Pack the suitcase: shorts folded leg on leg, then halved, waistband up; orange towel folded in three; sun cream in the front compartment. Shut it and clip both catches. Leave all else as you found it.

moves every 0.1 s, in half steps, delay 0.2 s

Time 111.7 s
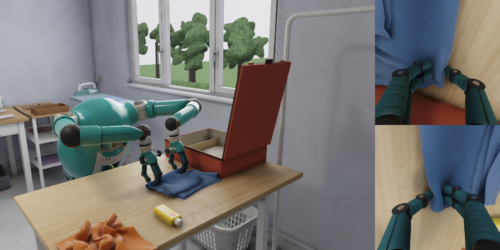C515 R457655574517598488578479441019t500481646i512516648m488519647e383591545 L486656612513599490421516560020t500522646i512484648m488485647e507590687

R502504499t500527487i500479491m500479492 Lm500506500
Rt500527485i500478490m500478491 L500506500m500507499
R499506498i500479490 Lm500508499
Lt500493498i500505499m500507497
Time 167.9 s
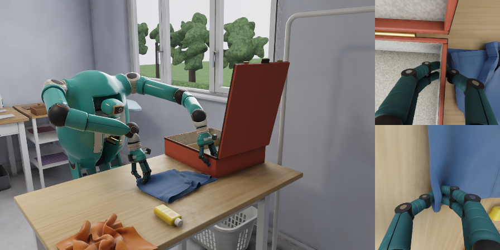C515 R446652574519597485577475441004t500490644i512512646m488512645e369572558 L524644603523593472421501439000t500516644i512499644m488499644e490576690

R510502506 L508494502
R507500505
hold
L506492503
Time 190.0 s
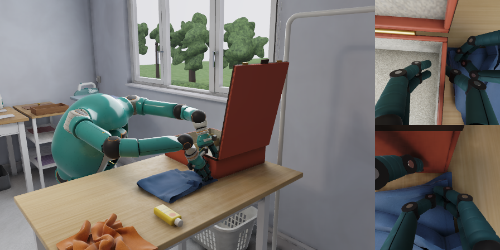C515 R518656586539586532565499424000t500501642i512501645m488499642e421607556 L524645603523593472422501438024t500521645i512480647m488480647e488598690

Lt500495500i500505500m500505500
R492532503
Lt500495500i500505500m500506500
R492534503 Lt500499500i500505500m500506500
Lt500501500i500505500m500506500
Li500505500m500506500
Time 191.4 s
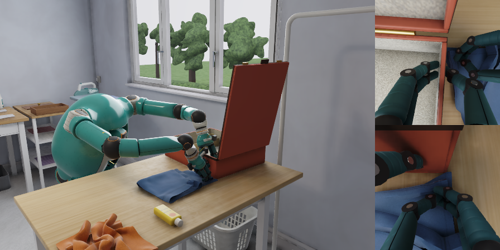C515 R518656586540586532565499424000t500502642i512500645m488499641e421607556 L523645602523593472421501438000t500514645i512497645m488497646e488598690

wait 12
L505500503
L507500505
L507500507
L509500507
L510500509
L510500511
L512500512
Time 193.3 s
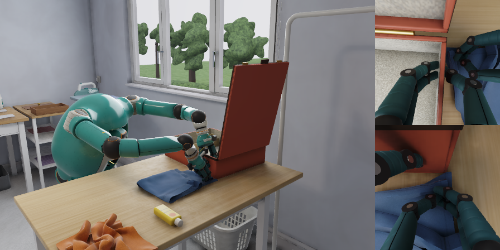C515 R518656586540586533565499424000t500502642i512500645m488499641e421607556 L523645603523593471421501438000t500514645i512497645m488497645e489598690

L512500512i500516491
L514500514
L514500514
L514500514
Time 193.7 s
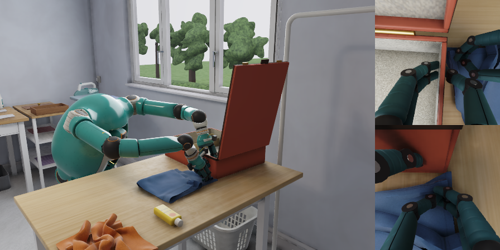C515 R518656586540586533565499424000t500502642i512500645m488499641e421607556 L524645603523593471421500439000t500515645i512498645m488498645e489598691

L514500514
L515500516
L515500516
L517500515i500515492
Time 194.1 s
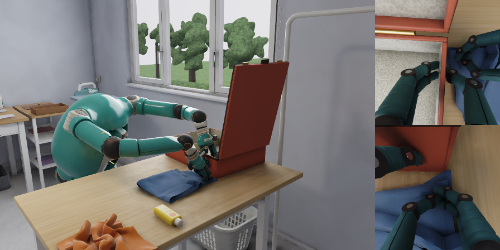C515 R518656586540586533565499424000t500502642i512500645m488499641e421607556 L524645604523593471421500439000t500515645i512498645m488498645e489598692

L517500515
L517500517
L519500517
R492534503 L519500517
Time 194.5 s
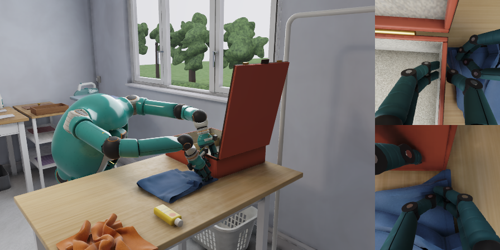C515 R518656586540586533565499424000t500502642i512500645m488499641e421607556 L524645604522593471421500439000t500515645i512498645m488498645e489598692

L519500517
Lt500471484i500513493m500516491
R492536503
hold
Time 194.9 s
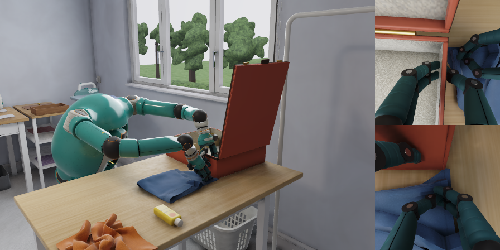C515 R518656587540586533565499424000t500502642i512500645m488499641e421607556 L525645605522593471421500439000t500516645i512499645m488499645e489598693

Rm500487495
hold
L521500517
hold
L523500518t500472485i500515491m500517490
L523500518
L523498518
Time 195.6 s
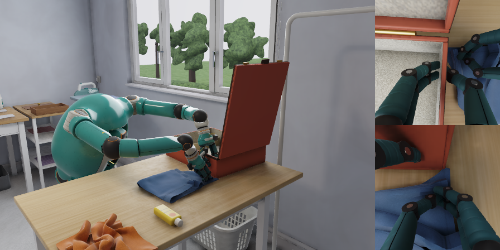C515 R518656587540586533565499424000t500502642i512500645m488499642e421607556 L525645605522593471421500439000t500517645i512499644m488500645e489599693

L526498520
hold
L525498518
L527498518
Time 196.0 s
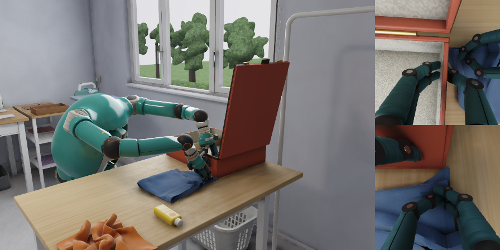C515 R518656587540586533565499424000t500502642i512500645m488499642e421607556 L526645606522593471421500439000t500517645i512500644m488500645e490598693

L528498520
L528498520
L528498520t500469484
R492536499 L528498520m500514491
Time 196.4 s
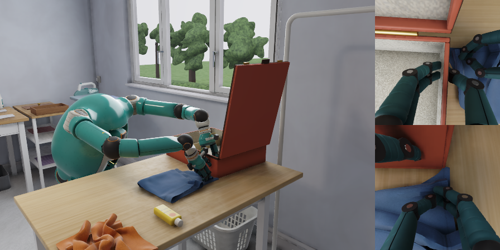C515 R518656587540586533565499424000t500502642i512500645m488499642e421607556 L526645606522593471420500439000t500518646i512501643m488501644e490598694

Rm500487494 L530498519
L530498521
L530498521
L530498521
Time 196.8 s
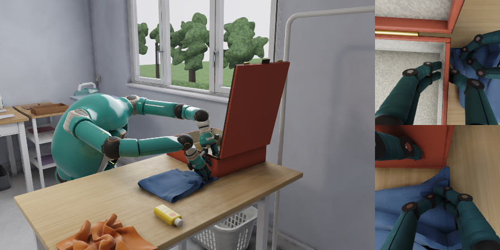C515 R518656587540586533565499424000t500502642i512500645m488499642e422607556 L527645607522593471420500440000t500519646i512502643m488502644e490598694

L532498519
L532498521
L532498521
hold
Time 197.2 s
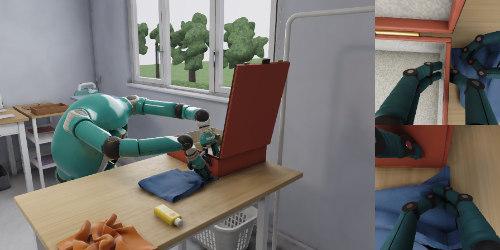C515 R518656587540585533565499424000t500502642i512500645m488499642e422607556 L527645607521593471420499440000t500520646i512503643m488503643e490598694

R491538495
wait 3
L529494517
L531492517
L531490517
L529488517
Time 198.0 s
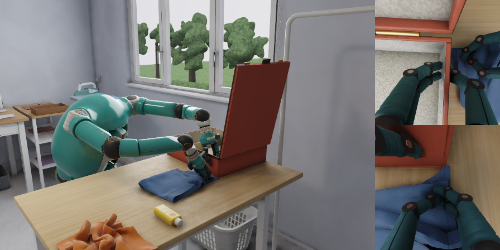C515 R518656588540585533565499424000t500502642i512500645m488498641e422607556 L528644607521593471420499440000t500520646i512503643m488503643e490598694

L529488517
L531490517
L531490517
L532490519
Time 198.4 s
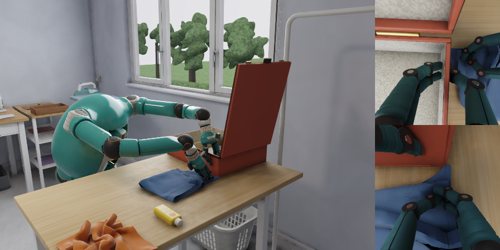C515 R518656588540585533565499424000t500502642i512500645m488498641e422607556 L528643607521593471420499440000t500521646i512503643m488503643e490597694

L532490519
L534490519
hold
L532492519m500511493
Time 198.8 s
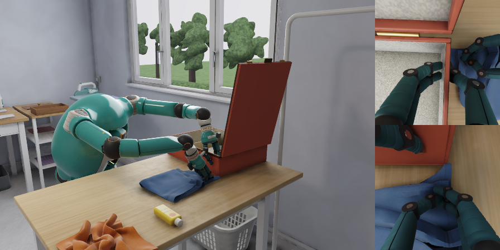C515 R518656588540585533565499424000t500502642i512500645m488498641e422607556 L529643608521593471420499440000t500521647i512503642m488504643e490597694

L534492521
L536492522
L536492522
L536492522
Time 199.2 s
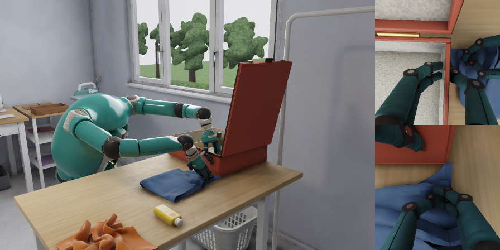C515 R518656588540585533565499424000t500502642i512500645m488498641e422607556 L530642608521593471420499440000t500522647i512504642m488504643e490597694

hold
hold
hold
hold
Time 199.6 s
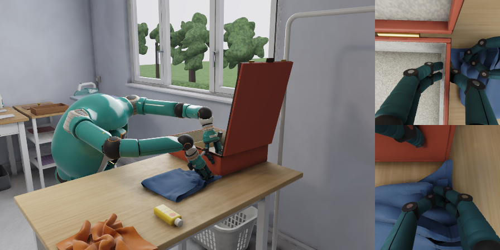C515 R518656588540585533565499424000t500502642i512500645m488498641e422607556 L531642609521593471420500440000t500522647i512504642m488505642e490597694

L524494512
L520494511
L517494507
L515494506
L513492504
L510492500i500510494
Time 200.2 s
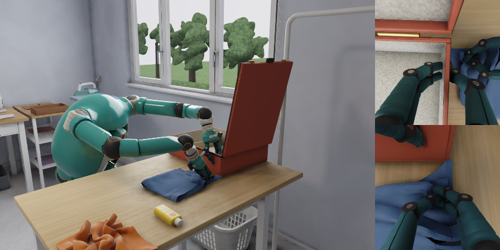C515 R518656588540585533565499424000t500502642i512500645m488497641e422607556 L530643608522593472421500439000t500521647i512504642m488504643e490597694

L508494499
L506494497
L506494497i500512493m500513492
L503494495
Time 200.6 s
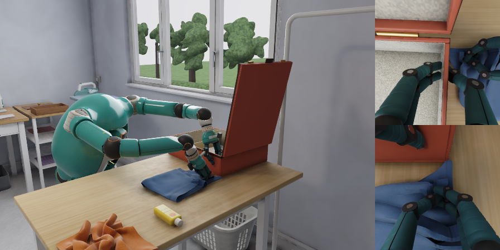C515 R518656588540586533565499424000t500502642i512500645m488497641e422607556 L530643608522593472421501439000t500519647i512502643m488502643e490597693

L503494493
L501496492
Rm500489496 L501498492t500469484i500514492m500515491
L498500490
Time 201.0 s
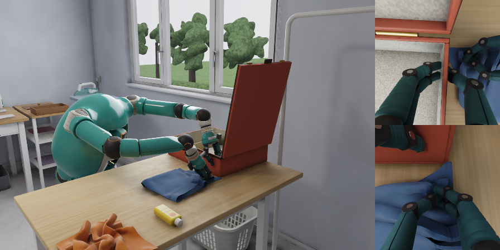C515 R518656588540586533565499424000t500502642i512500645m488497641e422607556 L529644608523593473421501438000t500518646i512501643m488501643e490597693

hold
Lt500471485i500515491m500517490
hold
hold
L502502498500500500500
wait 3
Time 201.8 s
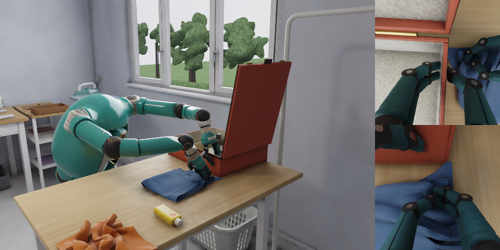C515 R518656588540586533565499424000t500502642i512500645m488496641e422607556 L529644608523593472421501438000t500517646i512501643m488501644e490598693

L502502498
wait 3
Lt500479491i500511494m500513493
Lt500494498i500504498m500504498
Lt500501500i500499500m500499500
Lt500502500i500498500m500498500
Lt500502499i500497500m500497500
Lt500503499i500494500m500495500
